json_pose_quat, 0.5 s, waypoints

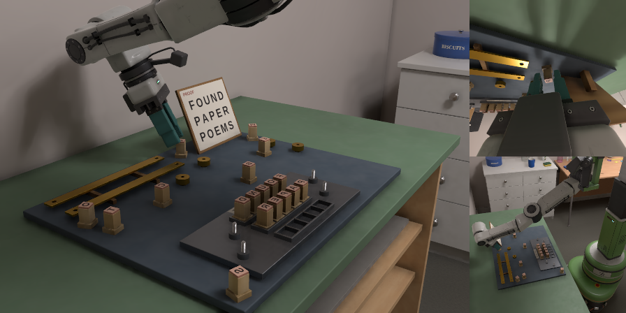R 884 -76 56, -39 -18 -90, 41 -91 1, 26. Base. Camera 335 718 385, 43 -83 -36, -89 -46 0
{"arm": {"position": [0.884, -0.076, 0.056], "rotation": [0.050, 0.954, 0.204, -0.216], "gripper": 0.026}, "base": [0.000, 0.000, 0.000]}

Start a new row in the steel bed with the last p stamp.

{"arm": {"position": [0.878, -0.079, 0.042], "rotation": [0.050, 0.953, 0.206, -0.215]}}
